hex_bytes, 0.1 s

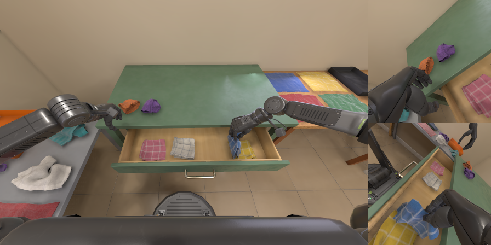R 260 551 326, 6 100 0, -100 6 -2, 0, tips 17 38 126, 22 53 126, 4 52 127, -12 47 122, -28 49 109. L -301 458 344, -1 100 0, 0 0 -100, 46, tips 15 -16 124, 21 -78 126, 4 -77 125, -12 -78 122, -28 -80 109. Base. Head 0 52. Camera 1416, 0 80 60, 100 0 0

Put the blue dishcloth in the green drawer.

7FD85082E81E802802FFF80080080080080080080080080080080080080080080080080080080080080085B800800800800800800800800800800800800800800800800800800800800
